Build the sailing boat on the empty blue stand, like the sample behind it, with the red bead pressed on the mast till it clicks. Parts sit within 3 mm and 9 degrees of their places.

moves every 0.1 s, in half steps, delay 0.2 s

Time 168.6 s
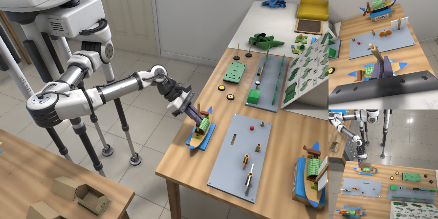C543 R521655396564570468455500411006e402610376

hold
hold
hold
R500502500
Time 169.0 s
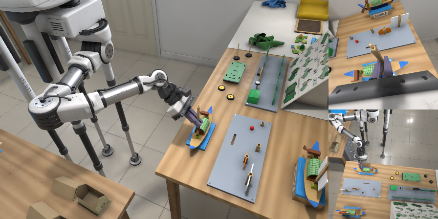C543 R521658396564570468454500411006e402612376

R499506498
R499508498499500498500
R499510498
R500512500
R500512500
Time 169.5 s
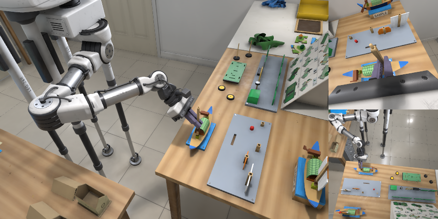C543 R521659396564569467454500411006e402613376

R500512500
R500512500
R500512500
R500510500
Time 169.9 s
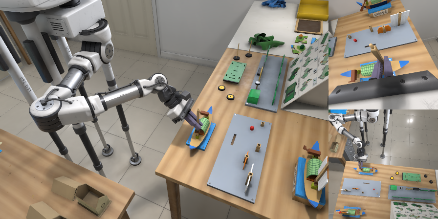C543 R521662396565569467454500411006e402615376

R500508500
hold
hold
hold
